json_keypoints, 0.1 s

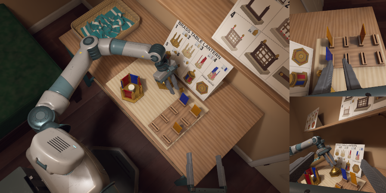R 471 -320 1198, 66 74 -7, 68 -64 -36, 128. L 668 17 991, 5 -55 -83, -100 -10 0, 26. Base. Camera 212 -248 2166, 25 27 -93, 75 -67 0
{"right": {"points": [390.9, -408.9, 1206.2, 420.6, -272.3, 1224.5, 520.7, -367.1, 1170.7]}, "left": {"points": [661.7, 82.3, 1091.0, 645.2, 14.3, 990.8, 690.9, 18.7, 990.9]}, "base": [0.0, 0.0, 0.000]}

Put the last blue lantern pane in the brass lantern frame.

{"right": {"points": [390.9, -409.6, 1206.0, 420.4, -273.0, 1224.3, 520.7, -367.7, 1170.5]}, "left": {"points": [693.8, 42.4, 1093.0, 673.1, -20.0, 990.0, 719.0, -18.3, 990.0]}, "base": [0.0, -0.1, 0.000]}
